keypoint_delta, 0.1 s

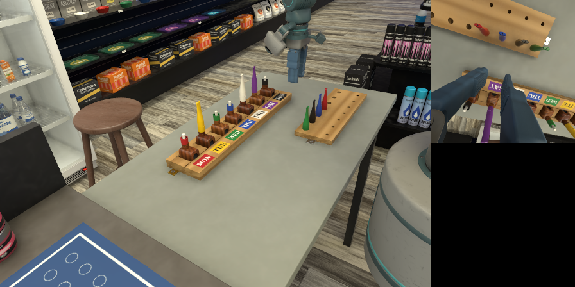R 224 414 989, -1 100 -1, -60 -1 -80, 31. Base. Camera 559, -4 55 84, 100 8 0

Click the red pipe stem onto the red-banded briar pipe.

R551491503503500499503501499 B500500500
